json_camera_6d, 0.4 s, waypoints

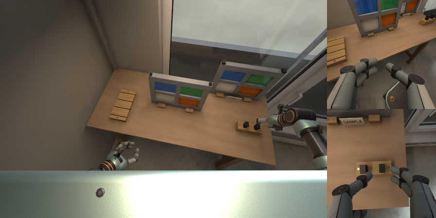R 554 79 808, 9 20 98, 98 17 -13, 40, tips 0 -29 145, 12 28 147, -12 28 147. L -142 187 708, 45 -26 85, 78 57 -24, 18, tips 0 18 145, 12 -17 146, -12 -17 146. Base. Head 0 61. Camera 1684, 0 -49 -87
{"right": {"position": [0.554, 0.079, 0.808], "rotation": [0.194, -0.965, 0.179, 0.977, 0.173, -0.126], "gripper": 0.040, "thumb": [0.000, -0.029, 0.145], "index": [0.012, 0.028, 0.147], "middle": [-0.012, 0.028, 0.147]}, "left": {"position": [-0.142, 0.187, 0.708], "rotation": [0.424, -0.779, -0.462, 0.785, 0.570, -0.242], "gripper": 0.018, "thumb": [0.000, 0.018, 0.145], "index": [0.012, -0.017, 0.146], "middle": [-0.012, -0.017, 0.146]}, "base": [0.000, 0.000, 0.000], "head": [-0.001, 1.063]}

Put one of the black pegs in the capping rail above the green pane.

{"right": {"position": [0.559, 0.083, 0.810], "rotation": [0.198, -0.967, 0.162, 0.977, 0.180, -0.116], "gripper": 0.040, "thumb": [0.000, -0.029, 0.145], "index": [0.012, 0.028, 0.147], "middle": [-0.012, 0.028, 0.147]}, "left": {"position": [-0.142, 0.187, 0.707], "rotation": [0.423, -0.780, -0.461, 0.785, 0.569, -0.244], "gripper": 0.018, "thumb": [0.000, 0.018, 0.145], "index": [0.012, -0.017, 0.146], "middle": [-0.012, -0.017, 0.146]}, "base": [0.000, 0.000, 0.000], "head": [-0.001, 1.063]}
